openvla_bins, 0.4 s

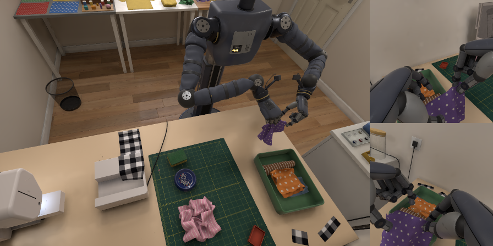R 433 -7 884, 34 60 73, 36 63 -69, 0, tips 16 40 126, 16 55 126, 7 45 62, -10 43 56, -22 42 50. L 497 -15 905, -60 65 47, -13 -66 74, 34, tips 15 -13 124, 15 -80 125, 6 -43 74, -10 -40 66, -22 -39 60. Base. Camera 1677, 8 -58 -81

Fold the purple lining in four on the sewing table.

129 120 128 133 130 126 0 128 128 128 128 128 128 128 128 128 128 128 128 128 128 128 120 121 125 130 114 142 90 128 128 128 128 128 128 128 128 128 128 128 128 128 128 128 128 128 128
